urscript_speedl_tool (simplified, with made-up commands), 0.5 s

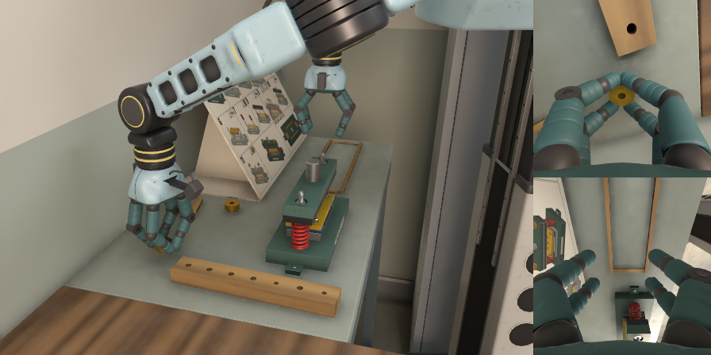R 120 337 1033, 0 100 0, 96 0 -29, 56, tips 18 -36 131, 19 36 131, -19 36 131, -19 -36 131. L -166 417 700, 0 100 0, -63 0 -78, 0, tips 19 5 129, 19 -8 130, -19 -11 130, -19 9 130. Base. Camera 1273, 0 40 92, 100 1 0

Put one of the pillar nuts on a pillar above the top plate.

right: speedl(in_tool([0.000, 0.000, 0.000, 0.00, 0.00, 0.00]), a=5)
right: rq_move(126)
right: set_thumb([0.000, 0.000, 0.000])
right: set_index([0.000, 0.000, 0.000])
right: set_middle([0.000, 0.000, 0.000])
right: set_ring([0.000, 0.000, 0.000])
left: speedl(in_tool([0.182, -0.151, -0.167, 0.01, 0.00, -0.15]), a=5)
left: rq_move(255)
left: set_thumb([0.000, -0.006, -0.001])
left: set_index([0.000, 0.008, -0.003])
left: set_middle([0.000, 0.007, -0.004])
left: set_ring([0.000, -0.008, -0.003])
set_base([0.000, 0.000, 0.000])
